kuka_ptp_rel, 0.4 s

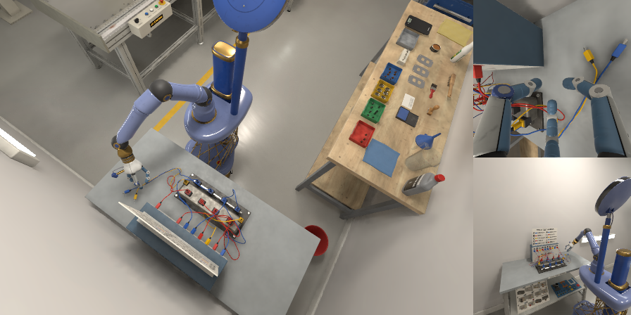R joints 7 36 -10 95 59 51 74, 631 8 141, 36 51 -78, -50 -60 -63, 40, tips 0 -28 147, 25 14 146, -25 14 147. Torso joints 559. Base. Camera 665 532 1315, -35 -15 -92, -54 84 7

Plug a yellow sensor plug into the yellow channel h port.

PTP_REL {A1 4.29, A2 4.80, A3 4.58, A4 6.15, A5 26.66, A6 -16.61, A7 -13.93}
GRIP(40.3)
